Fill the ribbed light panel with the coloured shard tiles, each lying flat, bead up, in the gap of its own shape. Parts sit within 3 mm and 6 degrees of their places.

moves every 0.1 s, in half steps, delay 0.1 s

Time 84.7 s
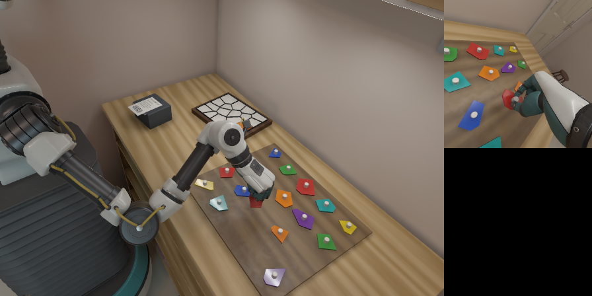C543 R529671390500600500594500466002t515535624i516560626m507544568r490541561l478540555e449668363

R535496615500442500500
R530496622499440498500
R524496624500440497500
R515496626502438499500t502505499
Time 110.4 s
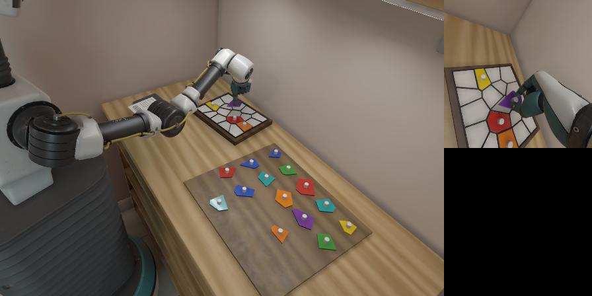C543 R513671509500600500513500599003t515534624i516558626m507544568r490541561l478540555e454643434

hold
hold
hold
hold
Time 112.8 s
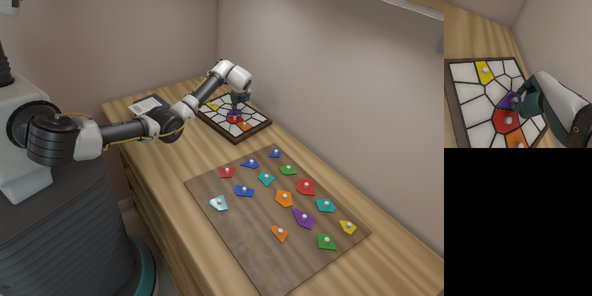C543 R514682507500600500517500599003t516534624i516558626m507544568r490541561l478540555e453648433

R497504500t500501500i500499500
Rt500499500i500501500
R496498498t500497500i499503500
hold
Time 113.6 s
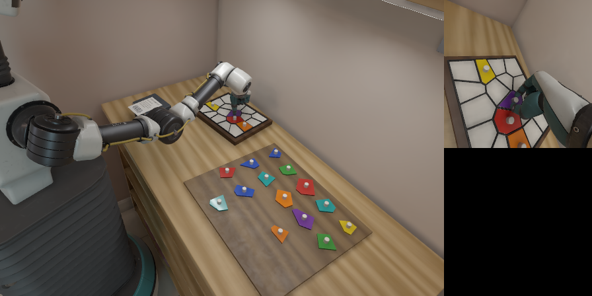C543 R514684507500600500516500599007t515531624i516562626m507544570r490541562l478540556e453648432

R497472500m500499503r500500502l500500502
R503462485502504499500m500500502
R514462456500508500500r500500502
R529472424499514498500m500500501
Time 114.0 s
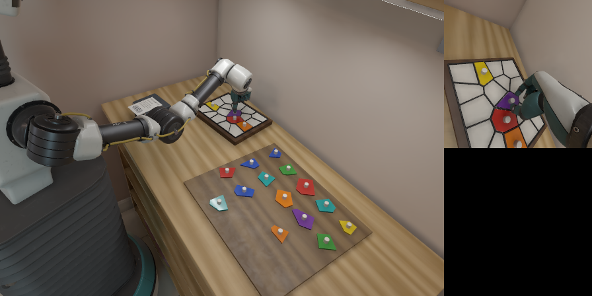C543 R515679504500600500519500598011t515529624i516565625m507543573r490541564l478540558e454650431

R540480399500518500500r500499501l501499501
R547490384500522500500r500499501
R548496380500522500500
R547496382500522500500
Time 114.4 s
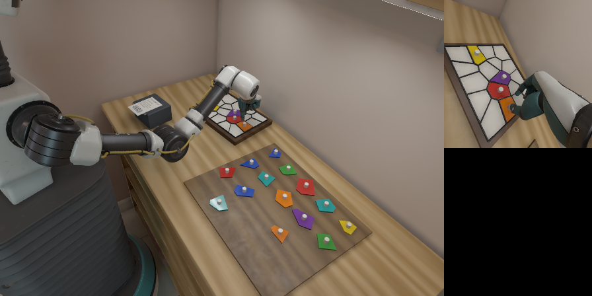C543 R523677486500600501530499595011t515529624i516565625m507543574r490541565l479539559e458657421

R547496382498522501500r500500501
R545496383498522501500
R547496382500522500500
R548496380500522500500
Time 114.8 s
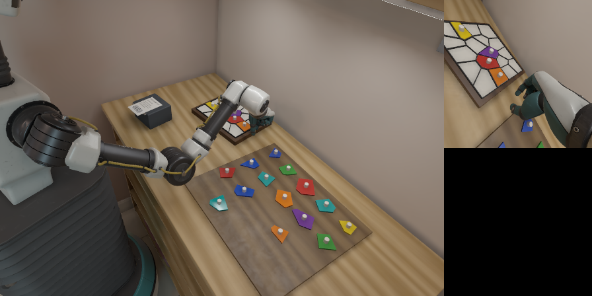C543 R533677463500600500544500590011t515529624i516565625m507543574r490540566l479539559e464664404

R550496382500522500500
R548496383500522500500
R547496382500522500500
R547496379500522500500
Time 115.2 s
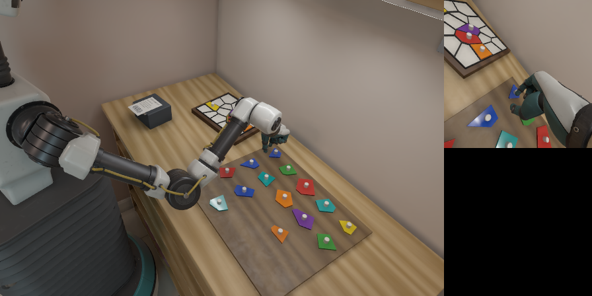C543 R544677438500600501558500581011t515529624i516565625m507543574r490540566l479539559e471663377

R547496382500522500500
R548496380500524500500
R548496380500524500500
R548496380499522498500
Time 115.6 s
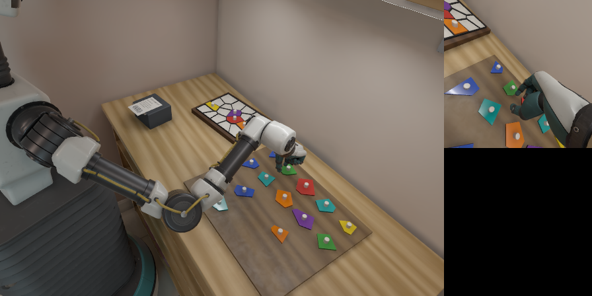C543 R553677417500600501569500573011t515529624i516565625m507543574r490540566l479539559e473657361

R547496382499522498500
R547494382500522500500
R547494382500522500500
R547494382500522500500
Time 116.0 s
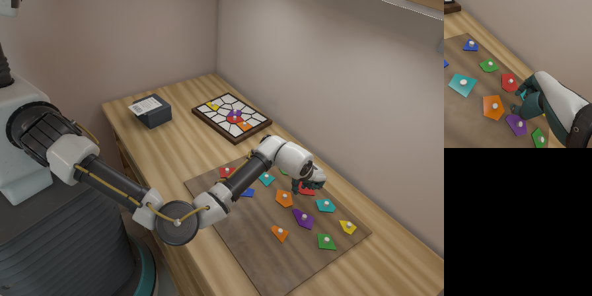C543 R562677394500600500579500562011t515529624i516565625m507543574r490540566l479539559e474646344

R547496382499522498500
R545502386499522498500
R540512392500520500500
R530522415500516500500
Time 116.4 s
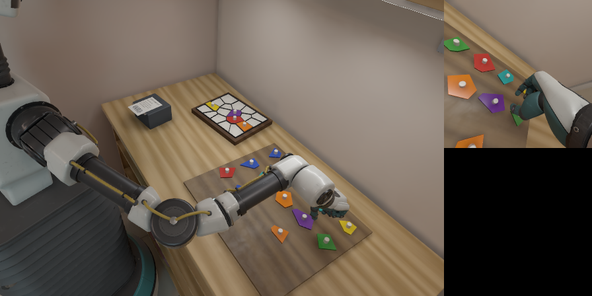C543 R573678369500600500588500548011t515529624i516565625m507543574r490540566l479539559e474638339

R518530442500512500500
R508526471
R499516488
R496504498
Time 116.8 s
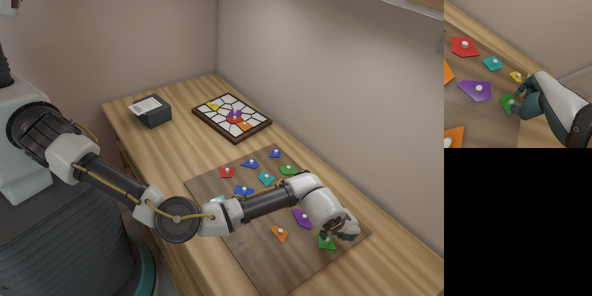C543 R577683361499600501590500543011t515529624i516565625m507543574r490540566l479539559e475640342

hold
hold
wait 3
R490494500
hold
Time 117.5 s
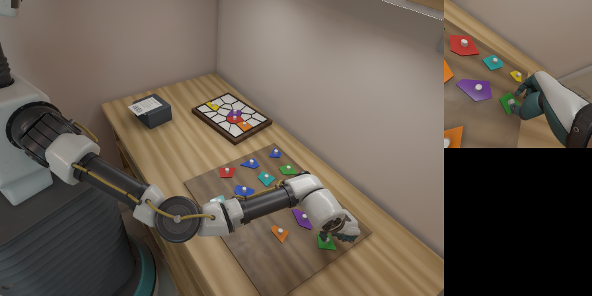C543 R577684361500600500590500543011t515529624i516565625m507543574r490540566l479539559e475640342

R492494499
hold
hold
R494508499
R494518499t500504500i500496500
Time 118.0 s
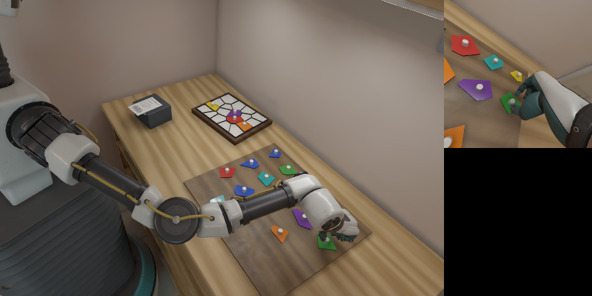C543 R576684361500600500590500543011t515529624i516565625m507543574r490540566l479539559e475640341

R494522499
R494514499499500498500t500504500i500496500
Rt500504500i500495500
Rt500504500
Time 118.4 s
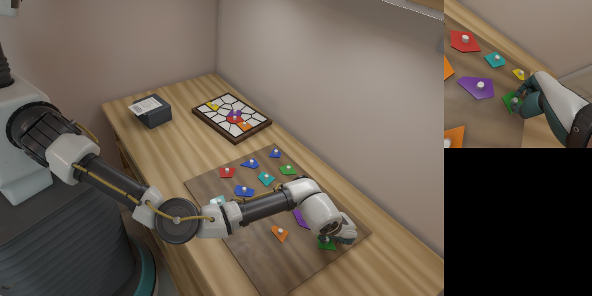C543 R577688361500600500590500543005t515532624i516562625m507543574r490540566l479539559e475642342

Rt500504500i501495500
R494496499t500502499i500497499r500500499
Rt500503498i500496498m500500498r500500497l500500498
Rt500506498i501494498m500500497
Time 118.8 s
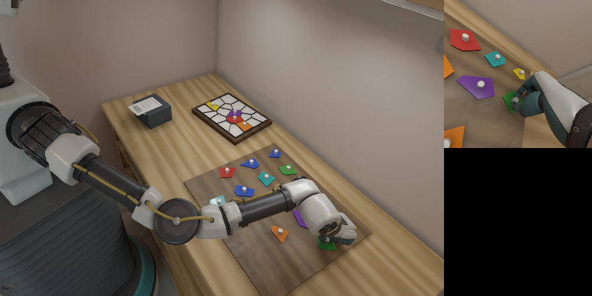C543 R576688361500600500590500543002t515534625i516559626m507543574r490540566l479539559e475642342

Rm500500497r500500497l500500497
R494488499m500500497r500500497
R494478499
R492458509
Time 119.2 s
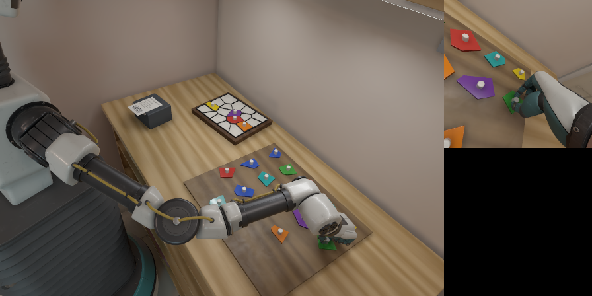C543 R577688361500600500590500543002t515534624i516559626m507543570r491540562l479539556e475642342

R486436524500496500500
R475430553500490500500
R464442587500484500500
R455466614500480500500t501505499m500500499r499501499l500501499
